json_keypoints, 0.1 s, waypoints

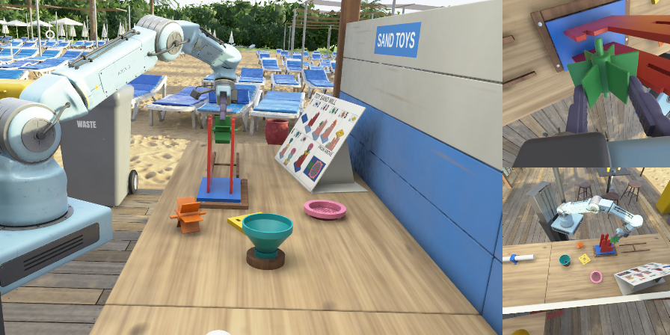R 675 -97 203, -35 -19 -92, -81 -43 40, 43. Base. Camera -527 -778 439, 87 42 -27, 44 -89 4
{"arm": {"points": [717.2, -74.0, 313.1, 700.2, -83.2, 190.5, 649.5, -110.3, 215.7]}, "base": [0.0, 0.0, 0.000]}

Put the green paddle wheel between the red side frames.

{"arm": {"points": [711.6, -77.8, 294.9, 690.6, -88.8, 174.2, 647.2, -112.0, 195.9]}, "base": [-0.2, -0.1, 0.000]}
